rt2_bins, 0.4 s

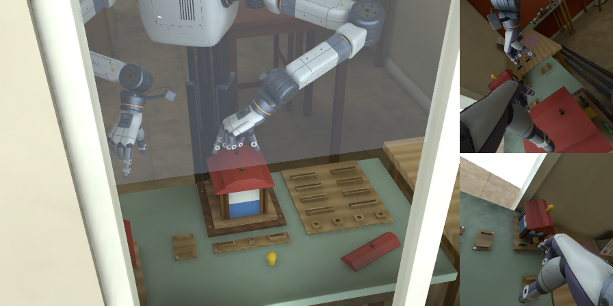R 558 25 200, 0 0 -100, 100 0 0, 66, tips 15 -9 124, 15 100 125, 6 43 74, -10 40 66, -21 39 59. L 438 270 205, 3 -7 -100, -46 89 -8, 71, tips 15 12 123, 15 -104 124, 6 -43 75, -10 -40 67, -22 -38 62. Base. Camera 1617 663 1066, -77 -27 -57, -30 95 -4

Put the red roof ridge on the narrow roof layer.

0 128 128 128 128 128 128 81 128 128 128 128 128 128 128 128 128 128 128 128 128 128 128 133 151 139 129 130 165 129 128 119 128 128 141 128 128 128 128 128 128 128 128 128 128 128 128 128
